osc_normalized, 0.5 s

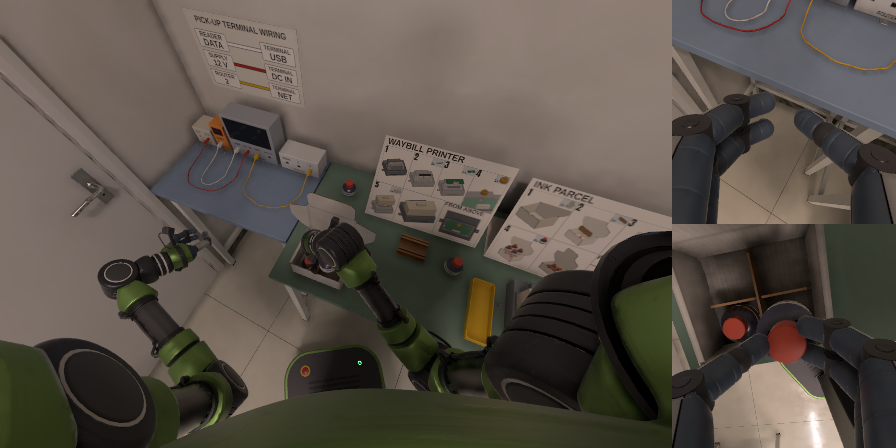R 407 -22 161, 17 -14 -97, -57 -82 2, 20, tips 0 -19 144, 12 18 146, -12 19 146. L 535 363 148, 82 -12 -56, -14 -99 0, 14, tips 0 16 145, 12 -15 147, -12 -15 146. Base. Camera 99 -8 852, 51 -7 -86, -13 -99 0

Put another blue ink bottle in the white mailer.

[0.002, 0.002, -0.144, -0.085, -0.001, 0.014, 0.92, 0.000, 0.000, 0.000, 0.000, 0.000, 0.000, 0.000, 0.000, 0.000, 0.000, 0.000, 0.000, 0.000, 0.000, 0.000, 0.78, 0.000, 0.000, 0.000, 0.000, 0.000, 0.000, 0.000, 0.000, 0.000, 0.000, 0.000, 0.000]
